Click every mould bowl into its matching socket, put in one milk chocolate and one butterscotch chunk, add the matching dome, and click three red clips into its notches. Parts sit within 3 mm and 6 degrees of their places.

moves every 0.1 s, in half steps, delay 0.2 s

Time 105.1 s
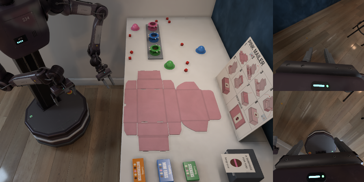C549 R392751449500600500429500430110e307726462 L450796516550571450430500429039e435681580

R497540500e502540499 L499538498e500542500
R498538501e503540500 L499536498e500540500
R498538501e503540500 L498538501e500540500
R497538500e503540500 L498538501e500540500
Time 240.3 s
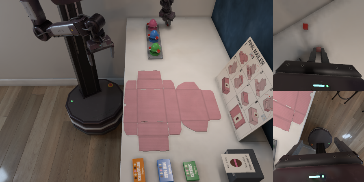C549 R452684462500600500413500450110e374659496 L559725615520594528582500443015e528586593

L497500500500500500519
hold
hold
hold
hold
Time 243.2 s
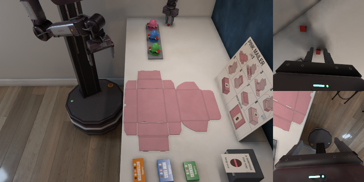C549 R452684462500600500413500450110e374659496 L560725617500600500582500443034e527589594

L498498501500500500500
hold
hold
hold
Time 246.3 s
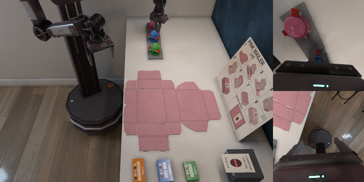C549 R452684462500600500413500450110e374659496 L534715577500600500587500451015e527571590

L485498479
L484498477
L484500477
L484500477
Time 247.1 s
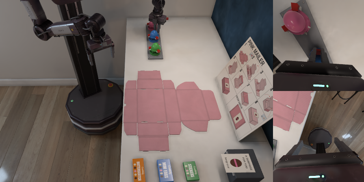C549 R452684462500600500413500450110e374659496 L533715576501600502587500451015e528571591

L499498506
L501498507
hold
hold
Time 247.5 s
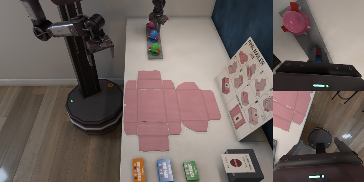C549 R452684461500600500413500450110e374659496 L533715576500600500587500451015e528571590

L501498504500500500510
L499498506500500500508
hold
hold
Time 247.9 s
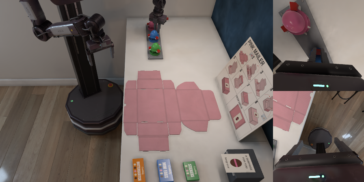C549 R452684462500600500413500450110e374659496 L533715576500600499587500451015e527571590

L498498501
hold
L497492500
L498480501500498500500
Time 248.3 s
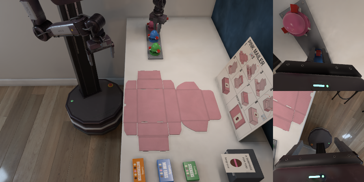C549 R452684462500600500413500450110e374659496 L534715577500600500587500451023e527571590

L501472510498486501500
L506470523496466501500
L511478535493446501511
L517490546490428501500
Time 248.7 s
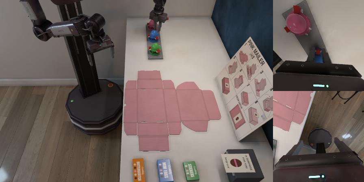C549 R452684462500600500413500450110e374659496 L535710579499600498593500462023e527566590

L521496553488418502500
L522498555487416500500
L523498556487414497500
L523498556488414495500
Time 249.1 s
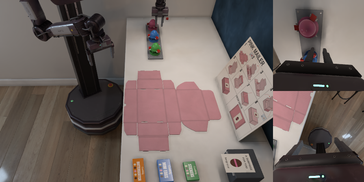C549 R452684462500600500413500450110e374659496 L539709588501600491599500512034e525565592

L523498556491414492500
L525498558492414491500
L526498559492414491500
L524498560494414490500
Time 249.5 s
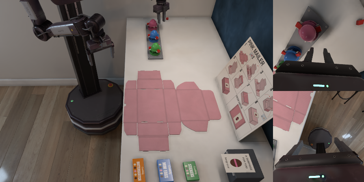C549 R452684462500600500413500450110e374659496 L545709600513598487571500570034e524567594

L524498560495414488500
L523498562497414487500
L523496565500414487500
L523496565503414487500
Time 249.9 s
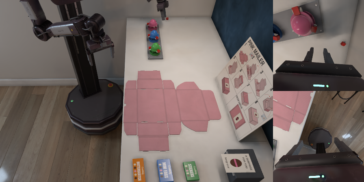C549 R452684462500600500413500450110e374659496 L551709614527596496514500599034e524570596

L518496553504430489500
L510498534502454493500e492502512
L506496523502472496500e481500527
L505496519503478497500e469504541
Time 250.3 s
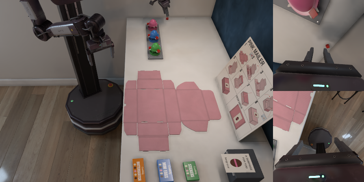C549 R452684462500600500413500450110e374659496 L556709627532594515456500590034e523570598

L501498517503478497500e465508545
L500498516500478497500e468512540
L502498514500480497500e468514537
L503498516503480497500e469518534
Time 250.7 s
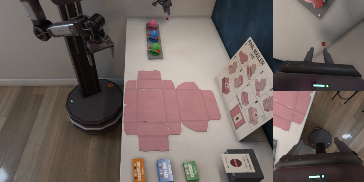C549 R452684462500600500413500450110e374659496 L557708630531593522443500582034e515571607

L505500519503474497500e464530538
L506504526503466497500e455542543
L506508529503462495500e455556540
L503518519503470497500e468560527
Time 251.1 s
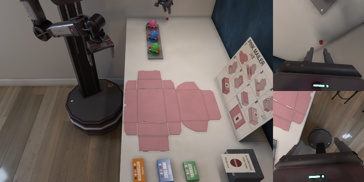C549 R452684462500600500413500450110e374659496 L558709634528592529428500570034e507577616

Re502500499 L499526508502486499500e488552510
L504528505502494499500e476558512
L503526503e454572520
L496524498e458566515
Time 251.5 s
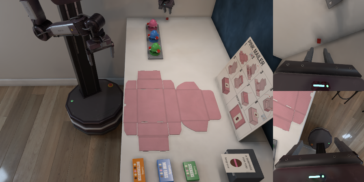C549 R452684462500600500413500450110e374659496 L559714639523591535417500556034e500589621

L494518499e474544506
Le488518502
hold
L499498498
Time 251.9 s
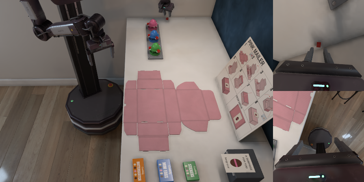C549 R452684462500600500413500450110e374659496 L559719639523591536417500555034e493598623

hold
hold
L499502498499502498500
L499508498499504498500e490518501
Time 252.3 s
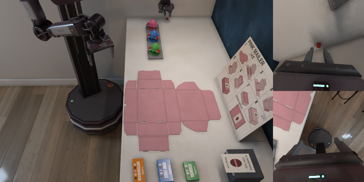C549 R452684462500600500413500450110e374659496 L559719638523591536417500555034e493598623

L497518500e479540500
L497526500e476552496
L497522500e482542494
L497514500e491526495
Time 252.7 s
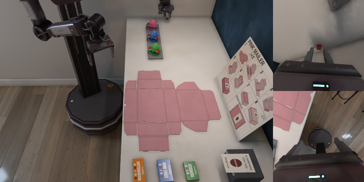C549 R452684462500600500413500450110e374659496 L559723638524591535417500557034e489605623

L497504500500500500500e497512497
hold
hold
L497498500500500500478
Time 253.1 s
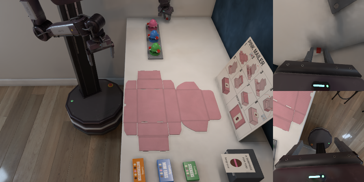C549 R452684462500600500413500450110e374659496 L559725638524591535418500557034e488608623

hold
L498498501
hold
hold
hold
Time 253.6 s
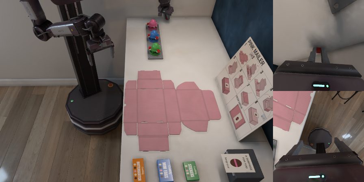C549 R452684462500600500413500450110e374659496 L559725638524591535418500557015e488608623

L497498500
L499496496
L499492490e492510499
L503492479e487518497
L506494466e498518494
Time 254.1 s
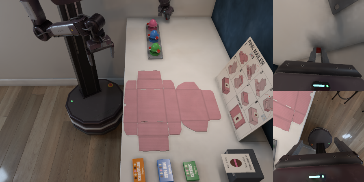C549 R452684462500600500413500450110e374659496 L559724637524591535418500557015e487609623

L509496461
L508502462
L505504475
L501504486
